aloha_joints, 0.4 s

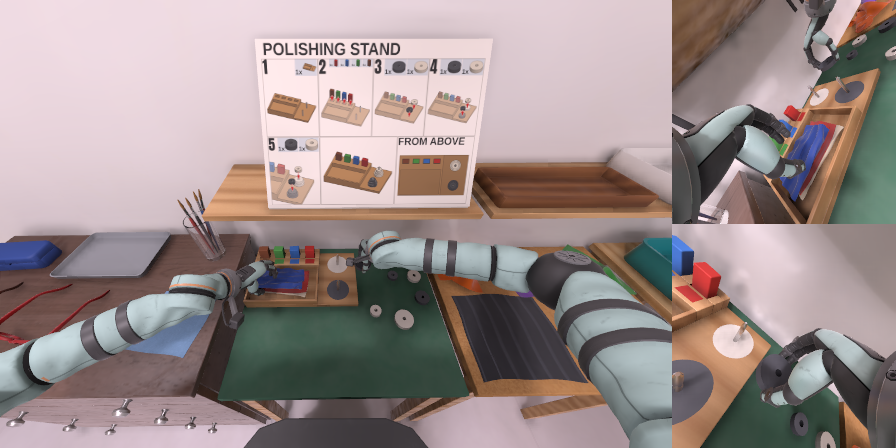R joints 69 40 -79 91 53 -69 103, 558 -84 75, 0 10 -99, 100 1 0, 45, tips 12 8 105, 18 66 105, 3 66 105. L joints 28 62 -43 123 40 -51 55, 458 180 118, 22 -13 -97, -84 48 -26, 36, tips 13 -15 105, 18 -63 105, 3 -64 105. Torso joints 250. Base. Head 0 37. Camera 142 1 640, 72 0 -70, 0 -100 0
[0.487, 1.081, -0.744, 2.154, 0.704, -0.897, 0.955, 0.45, 0.013, -0.015, 0.105, 0.018, -0.063, 0.105, 0.003, -0.064, 0.105, 1.198, 0.706, -1.374, 1.595, 0.923, -1.205, 1.794, 0.56, 0.012, 0.008, 0.105, 0.018, 0.066, 0.105, 0.003, 0.066, 0.105, 0.250, 0.000, 0.000, 0.000, -0.002, 0.650]

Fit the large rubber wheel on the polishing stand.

[0.486, 1.078, -0.746, 2.150, 0.700, -0.893, 0.953, 0.45, 0.013, -0.014, 0.105, 0.018, -0.064, 0.105, 0.003, -0.064, 0.105, 1.209, 0.663, -1.383, 1.688, 0.942, -1.344, 1.925, 0.38, 0.013, 0.025, 0.103, 0.018, 0.055, 0.103, 0.003, 0.059, 0.104, 0.252, 0.000, 0.000, 0.000, -0.002, 0.650]
